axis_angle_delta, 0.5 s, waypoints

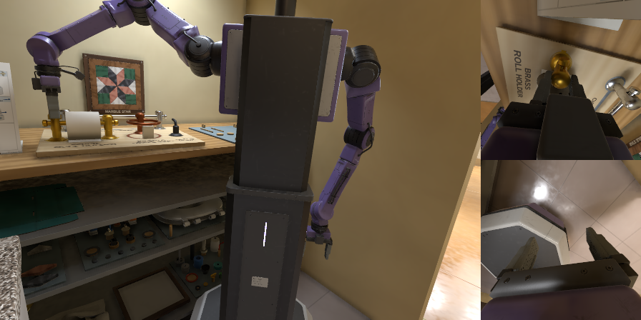R 199 -242 419, 0 0 -100, 0 -100 0, 94. L 19 737 962, 1 0 -100, 73 68 0, 37. Base. Camera -774 35 1082, 96 7 -27, 10 -99 7

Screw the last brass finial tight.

right position: 0.0 0.0 0.0
left position: -0.4 0.0 0.1; rotation: 0.01 0.00 -1.00 26.7; gripper: 5.2
